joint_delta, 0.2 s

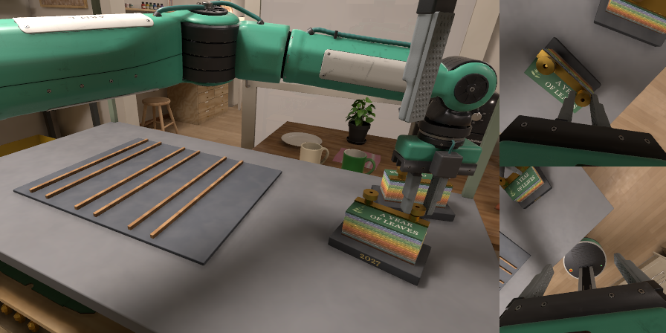R joints 118 27 -90 102 -63 97 -103, 497 -61 334, 0 0 -100, 0 -100 0, 110. L joints 95 13 -102 55 100 -84 97, 759 97 109, 0 0 -100, 83 -56 0, 27. Torso joints 619. Base. Camera 269 -131 387, 48 77 -43, 86 -51 4

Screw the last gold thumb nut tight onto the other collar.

L499500502500499499555489 B500500500
